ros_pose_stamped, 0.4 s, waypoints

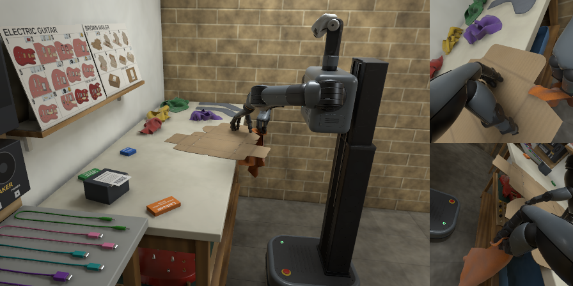R 278 -419 830, -1 0 -100, 44 90 -1, 0, tips 9 45 122, 24 48 124, 6 56 127, -13 47 121. L 406 -339 864, -9 6 -99, -77 63 11, 88, tips 16 6 123, 28 -99 125, 6 -98 124, -17 -99 121. Base. Camera 400 1430 1465, 9 -93 -37, -99 -10 2
right_pose: {position: {x: 0.2785, y: -0.4195, z: 0.8304}, orientation: {x: -0.227, y: -0.974, z: 0.002, w: 0.006}}
right_gripper: {position: 0.0000}
right_thumb: {thumb_x: 0.0093, thumb_y: 0.0450, thumb_z: 0.1216}
right_index: {index_x: 0.0236, index_y: 0.0485, index_z: 0.1243}
right_middle: {middle_x: 0.0056, middle_y: 0.0563, middle_z: 0.1273}
right_ring: {ring_x: -0.0126, ring_y: 0.0473, ring_z: 0.1211}
left_pose: {position: {x: 0.4062, y: -0.3392, z: 0.8640}, orientation: {x: 0.429, y: -0.902, z: -0.048, w: 0.026}}
left_gripper: {position: 0.0878}
left_thumb: {thumb_x: 0.0164, thumb_y: 0.0060, thumb_z: 0.1233}
left_index: {index_x: 0.0284, index_y: -0.0990, index_z: 0.1248}
left_middle: {middle_x: 0.0056, middle_y: -0.0975, middle_z: 0.1241}
left_ring: {ring_x: -0.0173, ring_y: -0.0994, ring_z: 0.1206}
base: {forward: 0.0000, left: 0.0000, turn_left: 0.000}

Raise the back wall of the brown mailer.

right_pose: {position: {x: 0.2663, y: -0.4197, z: 0.8084}, orientation: {x: -0.206, y: -0.979, z: 0.001, w: 0.005}}
right_gripper: {position: 0.0004}
right_thumb: {thumb_x: 0.0221, thumb_y: 0.0754, thumb_z: 0.1046}
right_index: {index_x: 0.0218, index_y: 0.0274, index_z: 0.1142}
right_middle: {middle_x: 0.0056, middle_y: 0.0388, middle_z: 0.1183}
right_ring: {ring_x: -0.0131, ring_y: 0.0479, ring_z: 0.1211}
left_pose: {position: {x: 0.4064, y: -0.3377, z: 0.8493}, orientation: {x: 0.429, y: -0.901, z: -0.051, w: 0.027}}
left_thumb: {thumb_x: 0.0165, thumb_y: 0.0061, thumb_z: 0.1233}
left_index: {index_x: 0.0280, index_y: -0.0993, index_z: 0.1247}
left_middle: {middle_x: 0.0056, middle_y: -0.1001, middle_z: 0.1250}
left_ring: {ring_x: -0.0174, ring_y: -0.1000, ring_z: 0.1206}
base: {forward: 0.0001, left: 0.0000, turn_left: 0.000}
